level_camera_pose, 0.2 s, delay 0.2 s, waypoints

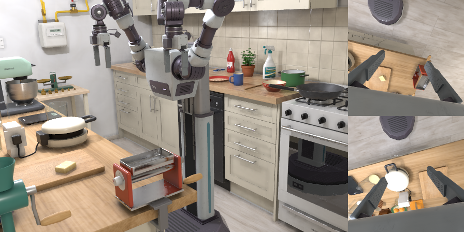R -335 212 1655, 0 100 0, 58 0 -81, 104. L -1 220 1418, 0 100 0, 58 0 -81, 104. Camera 582, -1 27 96, 100 4 0
R416553664500600500558500419104 L500555604500600500558500419104

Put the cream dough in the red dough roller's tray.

L503558603500600500558500419098
